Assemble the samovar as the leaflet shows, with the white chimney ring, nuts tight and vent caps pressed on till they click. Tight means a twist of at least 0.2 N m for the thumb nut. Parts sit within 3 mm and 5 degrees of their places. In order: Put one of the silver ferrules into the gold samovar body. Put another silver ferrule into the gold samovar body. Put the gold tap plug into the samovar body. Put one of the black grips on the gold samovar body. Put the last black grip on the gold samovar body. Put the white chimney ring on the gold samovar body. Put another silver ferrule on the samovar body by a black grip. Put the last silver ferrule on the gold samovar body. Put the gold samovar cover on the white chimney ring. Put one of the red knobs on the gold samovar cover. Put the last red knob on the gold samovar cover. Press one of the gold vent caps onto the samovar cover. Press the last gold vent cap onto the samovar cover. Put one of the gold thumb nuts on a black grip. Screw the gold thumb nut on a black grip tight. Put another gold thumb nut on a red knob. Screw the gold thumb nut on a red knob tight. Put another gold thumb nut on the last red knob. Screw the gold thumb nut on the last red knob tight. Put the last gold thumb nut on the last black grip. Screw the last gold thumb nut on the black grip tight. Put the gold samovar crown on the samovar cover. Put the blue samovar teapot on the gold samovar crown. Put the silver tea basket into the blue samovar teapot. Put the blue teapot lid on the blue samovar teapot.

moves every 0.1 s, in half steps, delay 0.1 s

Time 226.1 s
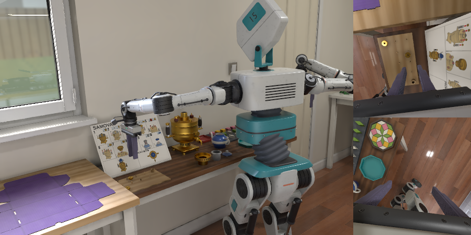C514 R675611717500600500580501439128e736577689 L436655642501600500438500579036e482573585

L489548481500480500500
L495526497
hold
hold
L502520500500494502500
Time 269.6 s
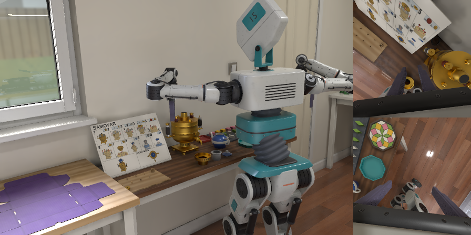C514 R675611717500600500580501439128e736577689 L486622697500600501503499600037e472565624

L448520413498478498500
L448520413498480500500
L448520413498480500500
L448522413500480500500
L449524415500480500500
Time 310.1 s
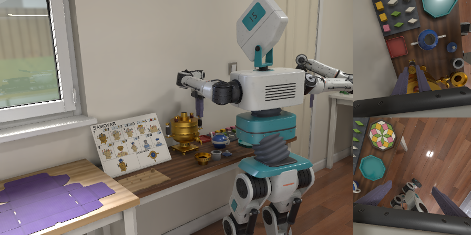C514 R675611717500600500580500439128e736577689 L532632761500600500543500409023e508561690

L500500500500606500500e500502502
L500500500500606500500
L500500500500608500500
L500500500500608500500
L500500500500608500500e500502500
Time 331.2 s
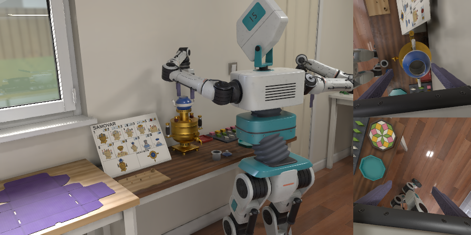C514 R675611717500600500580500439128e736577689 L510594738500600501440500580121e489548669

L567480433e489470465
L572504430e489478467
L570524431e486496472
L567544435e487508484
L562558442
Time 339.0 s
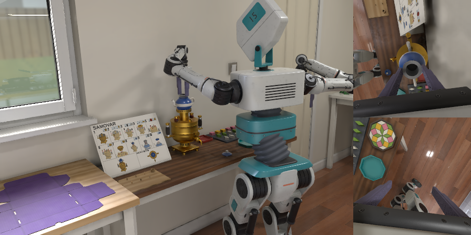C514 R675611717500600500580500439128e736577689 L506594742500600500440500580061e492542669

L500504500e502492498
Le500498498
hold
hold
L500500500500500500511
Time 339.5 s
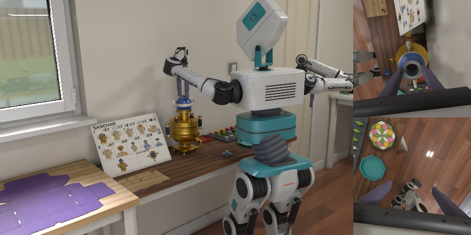C514 R675611717500600500580500439128e736577689 L506595742500600500440500580061e492541669

hold
hold
hold
L502494500
L506466497
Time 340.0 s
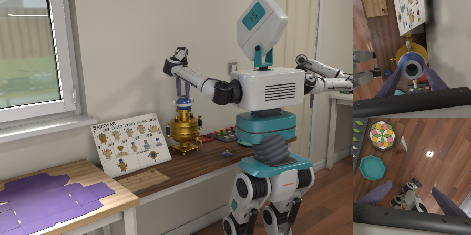C514 R675611717500600500580500439128e736577689 L506595742500600500440500580072e492541669

L517440491
L547450479
L576480466e502478486
L583518461
L581550461
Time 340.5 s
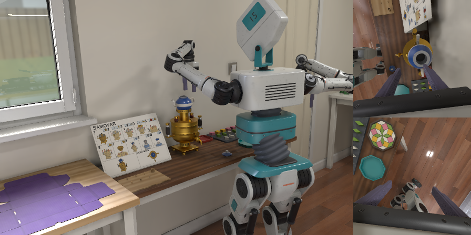C514 R675611717500600500580500439128e736577689 L518586736499600500440499580072e494536668

L574572465
L568580469
L565586472e495520507
L561588473e500520512
L557590473e501526518
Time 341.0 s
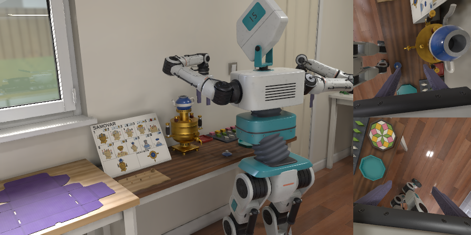C514 R675611717500600500580500439128e736577689 L538607727499600500440499580072e492540667

L555592473e506528523
L555592475e510530527
L553590476e512530528
L553590476
L551592476
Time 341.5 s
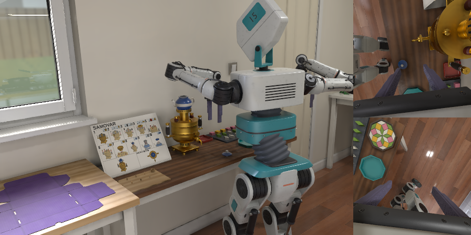C514 R675611717500600500580500439128e736577689 L553632720499600500440500580072e494548675

L551594476
L549592478
L545592479e532544536
L538592482e529546530
L523576488e519542519
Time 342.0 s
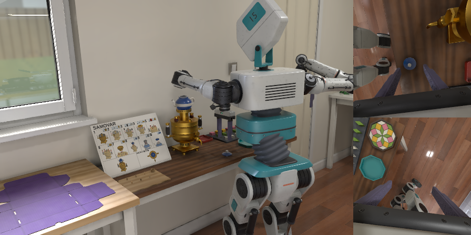C514 R675611717500600500580500439128e736577689 L567661713500600500440500580072e504563687

L509554495e512532510
L504528499
hold
hold
hold
L498518502500500500460
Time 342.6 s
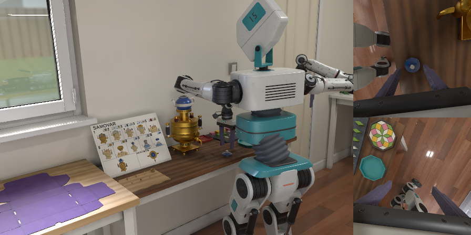C514 R675611717500600500580500439128e736577689 L569669713500600500440500580072e506568689

L498536502500500500460
L500538500500500500460
L502532500
L500520500
L500506500500500500473
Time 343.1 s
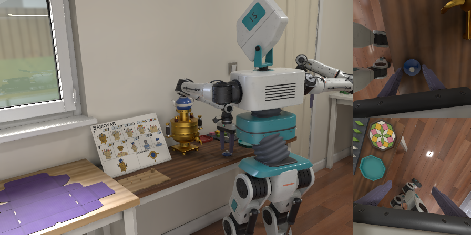C514 R675611717500600500580500439128e736577689 L569677713500600500440500580042e507573690

L500500500
hold
hold
hold
hold
L500500500500500500474
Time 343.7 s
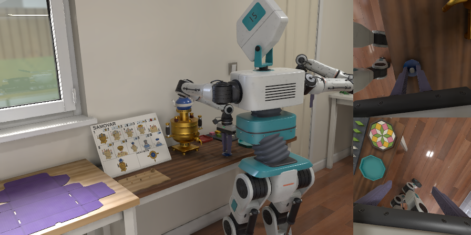C514 R675611717500600500580500439128e736577689 L568677713500600500440500580026e507573689

hold
hold
hold
L498482502
L496448503
L489420506e478446485
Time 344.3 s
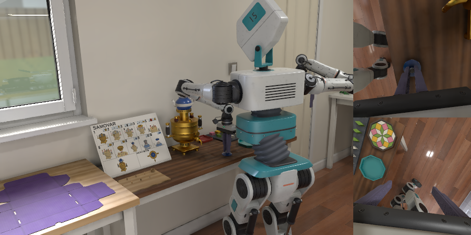C514 R675611717500600500580500439128e736577689 L568676713500600500440500580014e507573689

L477408510e472438478
L468404513e471440472
L462404516e469448466
L459404520e470450464
L455408521e474454463
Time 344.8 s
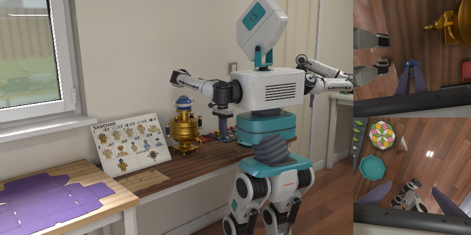C514 R675611717500600500580500439128e736577689 L561651716500600500440500580014e499557682

L451410522e476460463
L451410522e478464465
L451410522e485466468
L451410524e490468471
L451410524e492472475
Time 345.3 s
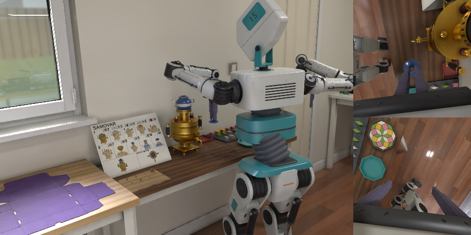C514 R675611717500600500580500439128e736577689 L547623723500600500440500580014e492545671

L449410524e495472479
L447412524e499474482
L445414527e504474485
L441418527e507476491
L439420527
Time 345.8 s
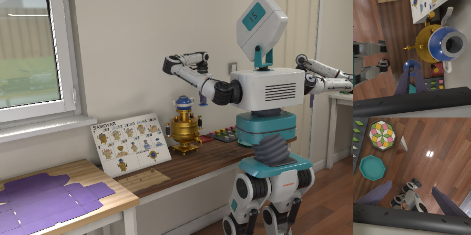C514 R675611717500600500580500439128e736577689 L532598730501600500440501580014e492538666

L432428531
L425438536
L421456538
L421482536
L439508527
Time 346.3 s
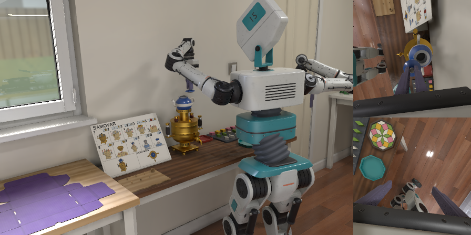C514 R675611717500600500580500439128e736577689 L514581738501600499440501580014e495535668

L470528515e496508501
L493530505
L500516502
L500504500
hold
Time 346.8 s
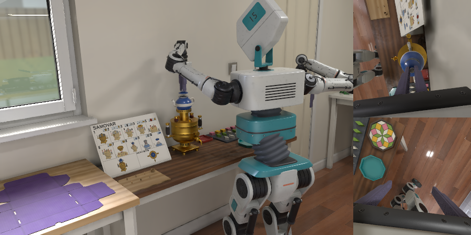C514 R675611717500600500580500439128e736577689 L506586742500600500440500580014e495537670

hold
L500508500
L500516502
L500520502
L500520500
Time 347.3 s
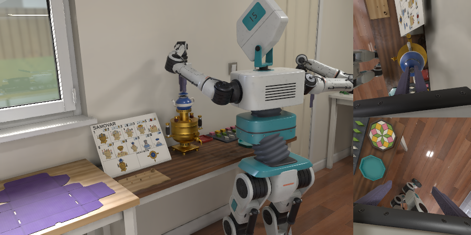C514 R675611717500600500580500439128e736577689 L506588742500600500440500580014e495538670

L500514500
L500506500
L500502500
hold
hold
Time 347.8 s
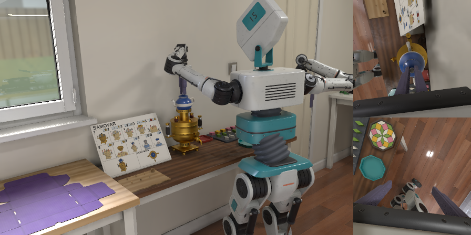C514 R675611717500600500580500439128e736577689 L506591742500600500440500580014e494540670

L500500500500500500540
L500500500500500500540
L500500500500500500540
L500500500500500500540
L500500500500500500540
L500500500500500500540
L500500500500500500540
L500500500500500500540
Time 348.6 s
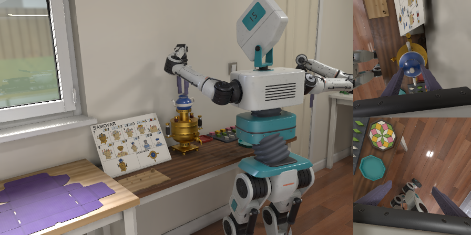C514 R675611717500600500580500439128e736577689 L506591742500600500440500580054e494540670

L500500500500500500540
L500500500500500500540
hold
hold
hold
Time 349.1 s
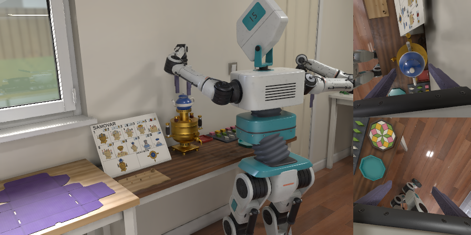C514 R675611717500600500580500439128e736577689 L506591742500600500440500580124e494540670

hold
L502494500
L502472498
L505448493
L522446472
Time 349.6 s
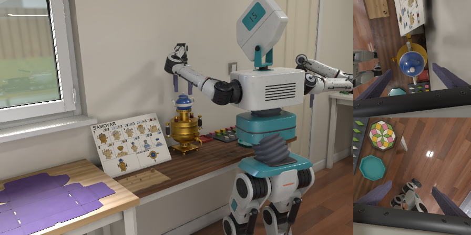C514 R675611717500600500580500439128e736577689 L506588742500600500440500580128e494539670

L537456450e490472463
L547472434
L552486427
L554492427
L556492427e482490458
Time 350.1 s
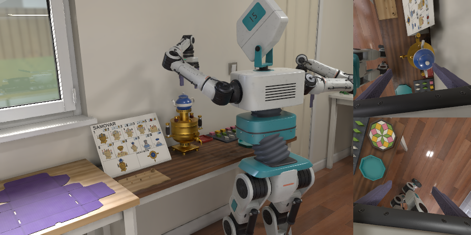C514 R675611717500600500580500439128e736577689 L516578728499600501440499580128e491533661

L556492427e486488462
L554494427e489490465
L545496439
L534496456
L519498477
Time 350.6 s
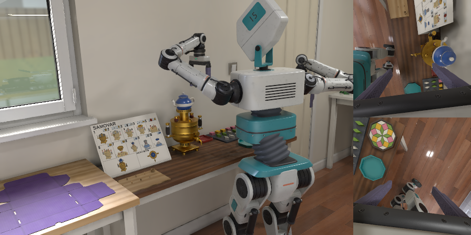C514 R675611717500600500580500439128e736577689 L530576709499600501440499580128e488530651

hold
hold
hold
hold
hold
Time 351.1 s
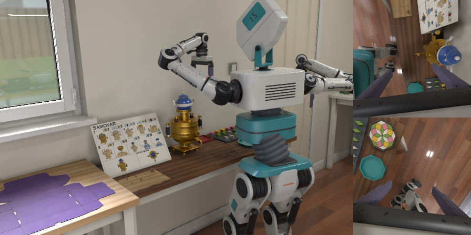C514 R675611717500600500580500439128e736577689 L533576706500600500440500580128e487530650

hold
hold
hold
hold
hold
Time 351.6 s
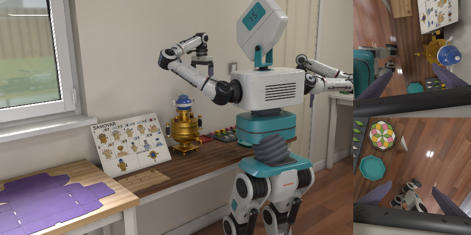C514 R675611717500600500580500439128e736577689 L533576706500600500440500580128e487530650

hold
hold
hold
hold
hold
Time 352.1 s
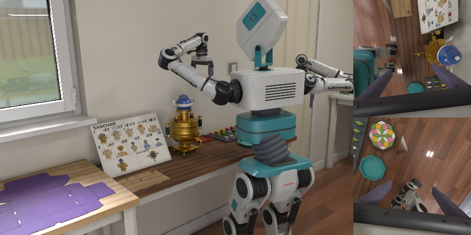C514 R675611717500600500580500439128e736577689 L533576706500600500440500580128e487530650

done
